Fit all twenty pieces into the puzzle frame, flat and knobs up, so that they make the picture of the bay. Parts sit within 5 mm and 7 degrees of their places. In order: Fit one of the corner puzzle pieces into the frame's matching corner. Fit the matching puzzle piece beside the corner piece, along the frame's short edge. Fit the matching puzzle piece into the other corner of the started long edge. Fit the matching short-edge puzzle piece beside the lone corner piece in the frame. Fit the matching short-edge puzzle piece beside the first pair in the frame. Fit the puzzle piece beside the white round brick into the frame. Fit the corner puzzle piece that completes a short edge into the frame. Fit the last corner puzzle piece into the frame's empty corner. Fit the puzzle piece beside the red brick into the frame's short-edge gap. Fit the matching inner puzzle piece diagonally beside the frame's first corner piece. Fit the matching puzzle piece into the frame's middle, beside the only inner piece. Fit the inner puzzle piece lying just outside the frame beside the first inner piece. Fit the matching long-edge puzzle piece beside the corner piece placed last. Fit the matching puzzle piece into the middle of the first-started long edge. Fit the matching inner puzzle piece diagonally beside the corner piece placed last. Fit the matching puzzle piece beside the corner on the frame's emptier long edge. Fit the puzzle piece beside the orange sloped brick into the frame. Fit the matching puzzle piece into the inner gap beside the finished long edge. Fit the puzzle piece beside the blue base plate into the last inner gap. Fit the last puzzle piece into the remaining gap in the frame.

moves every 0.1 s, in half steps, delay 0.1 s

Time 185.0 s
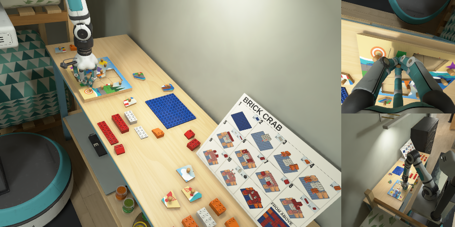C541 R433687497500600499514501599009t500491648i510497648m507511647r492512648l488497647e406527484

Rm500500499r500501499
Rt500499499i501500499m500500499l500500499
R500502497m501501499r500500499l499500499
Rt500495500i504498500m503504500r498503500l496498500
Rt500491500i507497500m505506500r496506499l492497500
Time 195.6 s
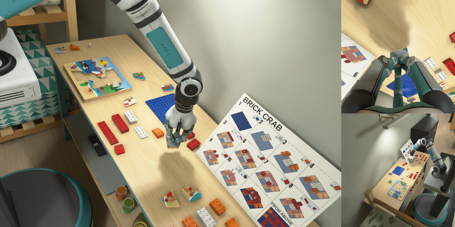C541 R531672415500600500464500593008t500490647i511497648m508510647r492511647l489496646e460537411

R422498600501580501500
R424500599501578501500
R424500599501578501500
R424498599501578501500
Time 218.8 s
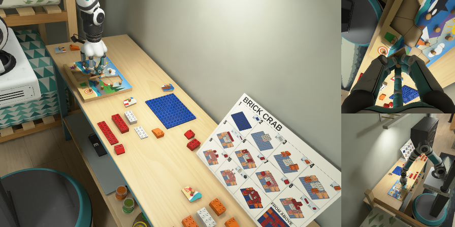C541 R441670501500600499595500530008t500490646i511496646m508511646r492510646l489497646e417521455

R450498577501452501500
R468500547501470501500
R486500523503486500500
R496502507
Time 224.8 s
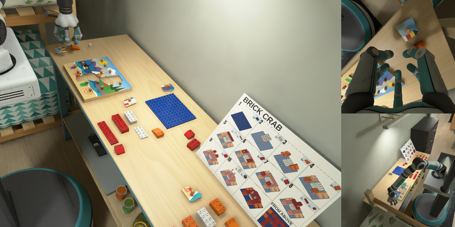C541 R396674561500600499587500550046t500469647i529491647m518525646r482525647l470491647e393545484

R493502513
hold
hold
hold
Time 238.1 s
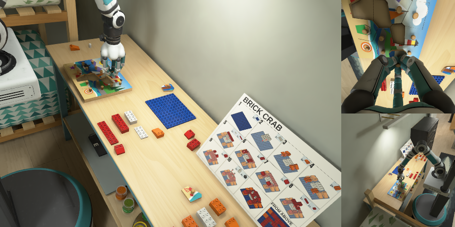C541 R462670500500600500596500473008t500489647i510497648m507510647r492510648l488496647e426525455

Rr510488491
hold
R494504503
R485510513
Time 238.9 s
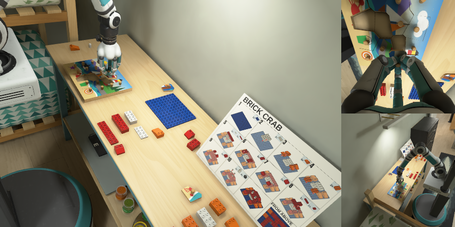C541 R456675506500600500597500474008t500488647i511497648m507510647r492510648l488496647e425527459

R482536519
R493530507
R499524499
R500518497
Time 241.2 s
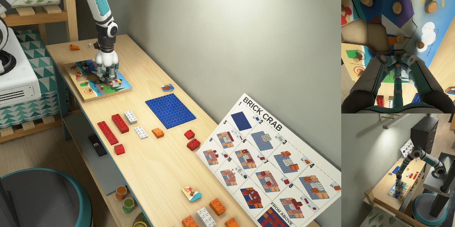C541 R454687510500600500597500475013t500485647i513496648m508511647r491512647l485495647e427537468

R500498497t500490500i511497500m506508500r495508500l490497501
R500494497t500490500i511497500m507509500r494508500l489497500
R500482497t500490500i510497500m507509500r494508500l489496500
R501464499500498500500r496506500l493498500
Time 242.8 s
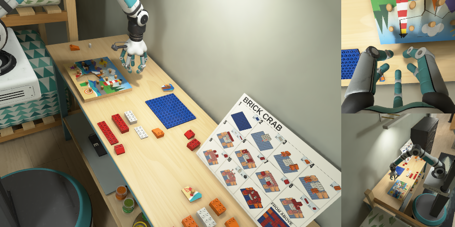C541 R486672518500600500532500595046t500469646i529491647m519525646r482525647l470490646e437539463

R568502516500406500500
R570502517501402499500
R570500517501400499500
R571502516501402499500
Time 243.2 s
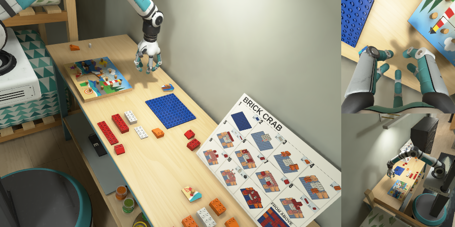C541 R501673522499600500462500592046t500469646i529491647m519525646r482525647l470490646e444548464

R570504517501402499500
R565506516501408499500
R557506513501420499500
R541506509501442499500
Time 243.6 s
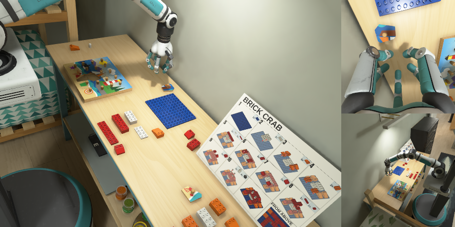C541 R517674526499600500408499540046t500469646i529491647m519525646r482525647l470490646e451563465

R523506502501466499500
R508504500501484499500
hold
hold
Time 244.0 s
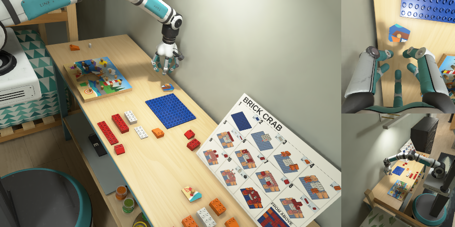C541 R520674527500600500403500524046t500469646i529491647m519525646r482525647l470490646e453567466

R500500497
hold
R506502491t500503500i496501500m498498500r502497500l503501500
R514508480t500505500i495502500m497496500r503495500l504501500
R522518466i495502500r503495500l504501500
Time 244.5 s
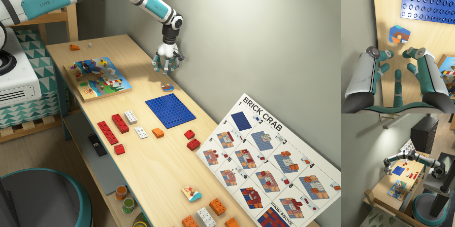C541 R521675526500600500403500525043t500470646i528491647m518525646r483524647l471491646e453567465

R530528454500498500500t500505500i495502500m497496500r504495500l504501500
R532538456t500505500i495501500m497496500r504495500l504501500
R522542469t500505500i495501500m497496500r504495500l504501500
R511542480t500505500i494502499m497496500r504495499l505502500
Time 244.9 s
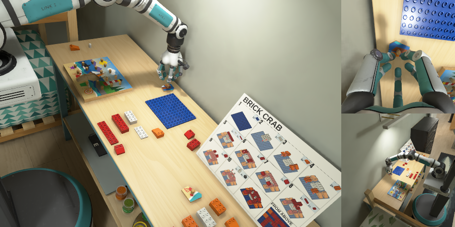C541 R527682517500600500403499524029t500478646i521493647m514519647r487517647l477492647e458571462

R504538490t500505500i494502499m497496500r504495499l505502500
R500530497t500505500i495502500m497496500r503495500l505502500
R499522499t500505500i496501500m497496500r503496500l505502500
R500512500t500505500i496501500m497496500r503496500l505502500
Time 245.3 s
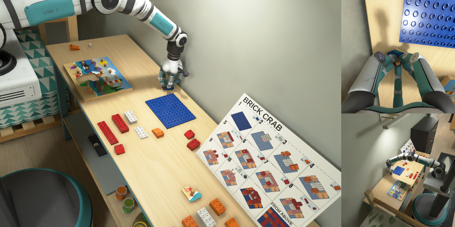C541 R528689516500600500403500524018t500483647i516495647m511515647r491512647l482494647e458575462

R500506497t500505500i495502500m497496500r504495500l505502500
Rt500505500i495502500m497495500l505501500
Rt500499500i500500499m497495500r500500499l506501500
R499502499t500499499m496495499l506502499
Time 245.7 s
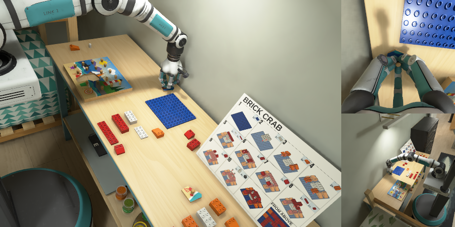C541 R528689516500600500403500524010t500487648i513496648m508511647r493510649l487496647e459576462

Rt500505498i495502498m497497498r505494497l504501498
Rt500510496i488504495m494493494r508489494l508503494
Rt500513494i483506491m491488490r511485491l513505491
Rt500513493i482505490m490486489r511485489l515505490
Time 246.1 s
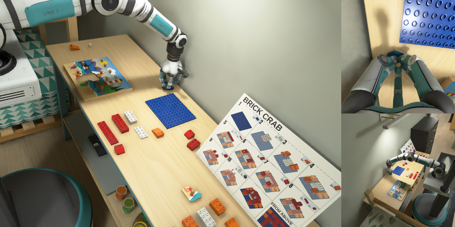C541 R528690516500600500403500524008t500488647i512497647m507510647r493509648l489496647e459577462

R500492497i483505490
R500474497r511485489
R496454499
R490436499500504500500
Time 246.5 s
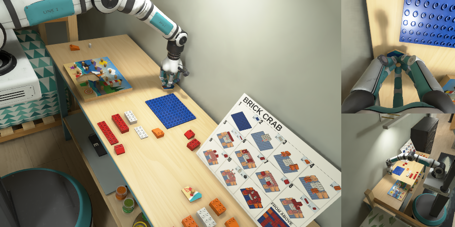C541 R528686516500600500403500524007t500488647i512497647m507510647r493509648l489496647e458575462

R469434500500516500500
R436444502500530500500
R404462504500546500500
R381480507500558500500
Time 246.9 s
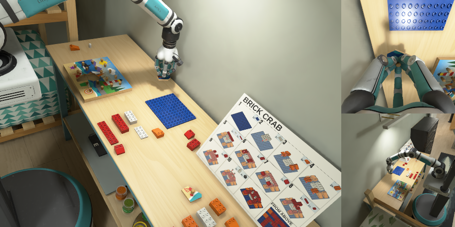C541 R518673517500600501408500539007t500488647i512497647m507510647r493509648l489496647e453559461

R367494508499564501500
R363498509500568503500
R362498508501568501500
R362496508500568500500
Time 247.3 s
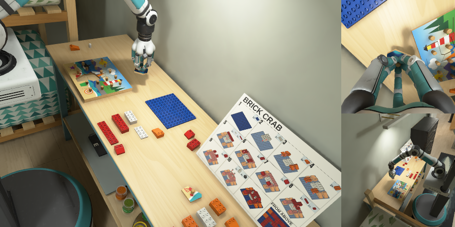C541 R489671520500600500437500578007t500488647i512497647m507510647r493509648l489496647e441543463

R362496508499568501500
R364496508500568503500
R377498506501562501500
R395498504501554501500m492486490l515504491
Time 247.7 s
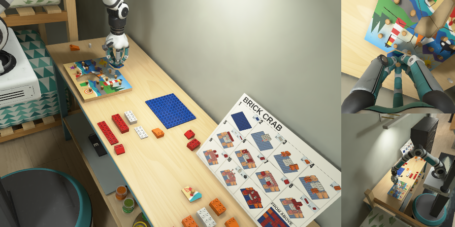C541 R460670522501600500482500598007t500488647i512497647m507510647r493509648l489496647e426533465

R424498504500538503500
R456498502500522503500
R482502499
R496502499500504500500
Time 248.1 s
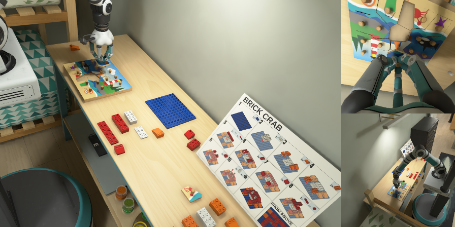C541 R446670523500600500506500600007t500488647i512497647m507509647r493509648l489496647e418529466

hold
hold
R500500497
R494504492
R487510482
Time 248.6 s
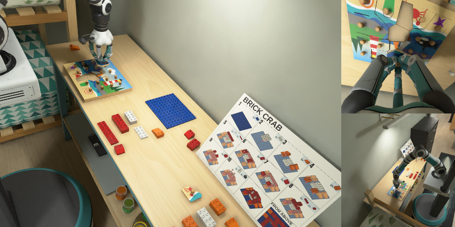C541 R445670523500600500507500600007t500488647i512497647m507509647r493509648l489496647e418529466

R477518472
R470528462501502501500
R468536461
R473538468500502500500
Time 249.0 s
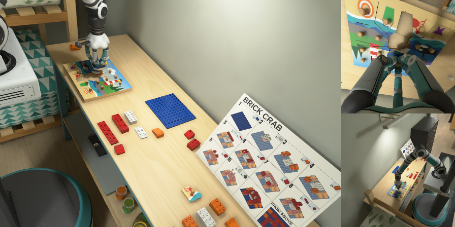C541 R440675517500600500508500600007t500488647i512497647m507509647r493509648l489496647e416529466

R481536479500502500500
R491532489
R499526496
R500518497
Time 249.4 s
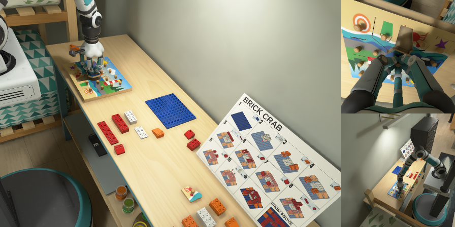C541 R437681514500600500509500600007t500488647i512497647m507509647r493509648l489496647e417531468

R500514497
R500512500
R501512499501500499500
R501512499
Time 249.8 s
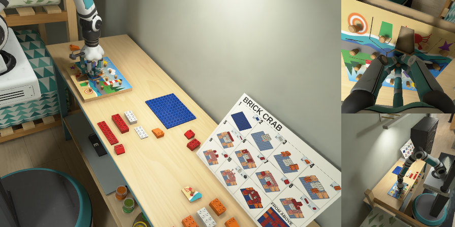C541 R437685514500600500509500600007t500488647i512497647m507509647r493509648l489496647e418533470

R503510497
R504508499
R504504499
R503502497i483504490m492486490r510486490l515503491
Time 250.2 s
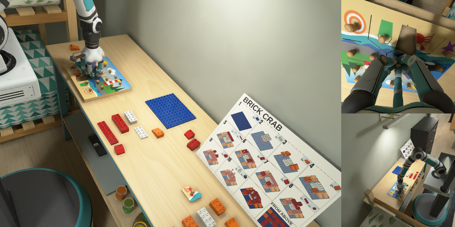C541 R438687514500600501509499600007t500488647i512496647m507509647r494509648l489496647e418535471

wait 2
Rt500510495i487503493m493489493r508489493l511503494
R500500497t500503498i495501498m498496498r503496498l504501498
Rt500499500i501500500m500501500r500501500l499500500
hold
Ri500500499m500500499r500500499
Rt500499499i500500499m500500499r499500499l499500499
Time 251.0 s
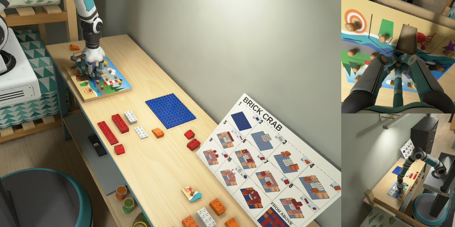C541 R438686514500600501509499600011t500486648i514496648m508511648r493511648l487496647e418535471

Rt500497499i502499499m502502499r498502499l497499499
Rt500493499i506498499m504505499r495507499l494498499
R499498499t500491500i509497499m505507500r494508499l491497500
R499490499t500491500i510497500m506509500r493509500l489497501
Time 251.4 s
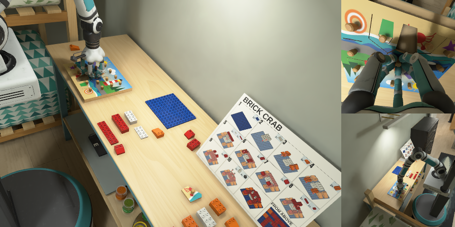C541 R438687514500600501509499600020t500481646i517495646m511514646r490514647l484495646e418535471

R500472497t500491500i510496500m506509500r494509500l489496501
R503456494t500492500i508497500m505508500r495507500l491497500
R515446481500498500500l495498500
R531448466500494500500
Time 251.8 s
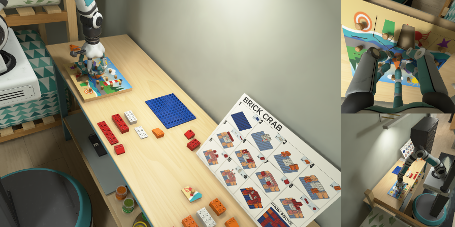C541 R438679513501600501509499600043t500470647i528491646m517524646r483524646l472491646e417531468

R551464441500492500500
R569484420500490500500
R582496407500488500500
R589500402500486500500
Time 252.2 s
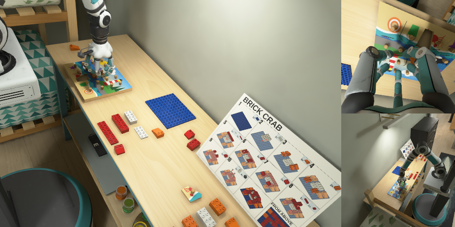C541 R451673499500600501502499600046t500469647i529490646m518525646r482525646l471490646e421524458

R589500400497486500500
R589502400499486499500
R589502400499486499500
R589502400499486499500
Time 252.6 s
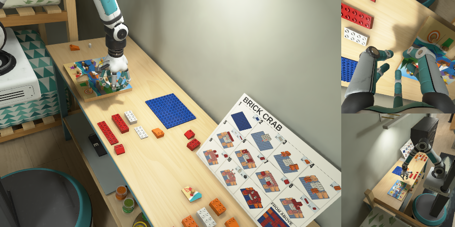C541 R470672478500600501492499600046t500469647i529490646m518525646r482525646l471490646e431522447

R589502400499486499500
R590502398499486499500
R590502398499486499500
R589502400499486499500
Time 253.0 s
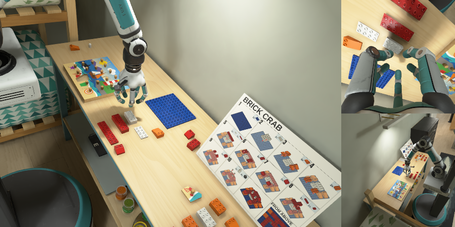C541 R489672456500600501481499598046t500469647i529490646m518525646r482525646l471490646e441524435

R590502401499486499500
R592502400499486499500
R589502400499486499500
R589502400499486499500
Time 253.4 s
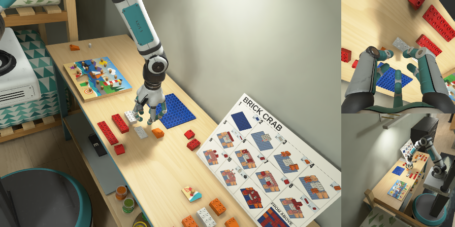C541 R508673435500600501471499596046t500469647i529490646m518525646r482525646l471490646e450528423

R590500401499486499500
R590502401499486499500
R588502401499488499500
R588502401499488499500
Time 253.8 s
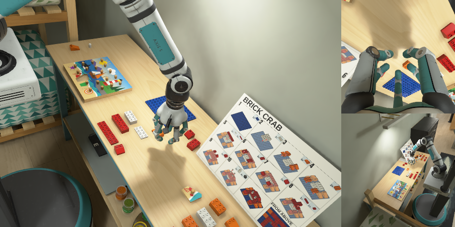C541 R528673413500600501461499592046t500469647i530490646m518525646r482525646l471490646e459535412

R586504402499486499500
R583506405499486499500
R574506418499488499500
R558506434499492499500
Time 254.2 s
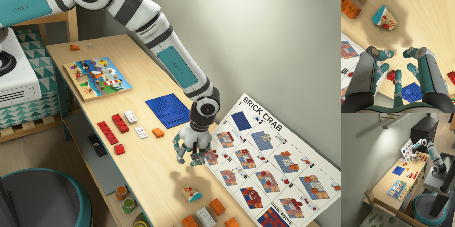C541 R547673392499600500452499588046t500469647i530490646m518525646r482525646l471490646e467547401

R538506458499494499500
R517504480
R503502494
hold
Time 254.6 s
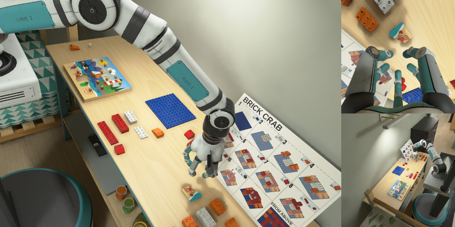C541 R554674384499600500449500586046t500469647i530490646m518525646r482525646l471490646e470556396

hold
R499500501
R499500499t500502500i499500500m500499500r501499500l501500500
R496506485t500505500i496501500m498496500r503496500l504501500
R491512469t500505500
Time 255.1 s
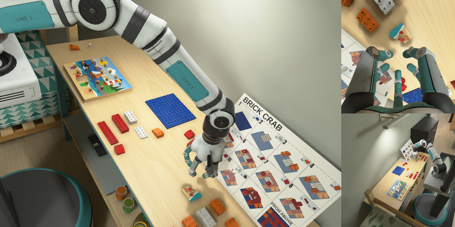C541 R554675383500600500449500586045t500470647i529490646m518525646r482524646l471490646e470556396

R487522454501502499500t500505500i496501500m497496500r503496500l504502500
R485534446t500505500i496501500m497496500r503496500l504502500
R488542455500502500500t500505500i496501500m497496500r503496500l504502500
R492542470t500505500i496502500m497496500r503496500l504501500
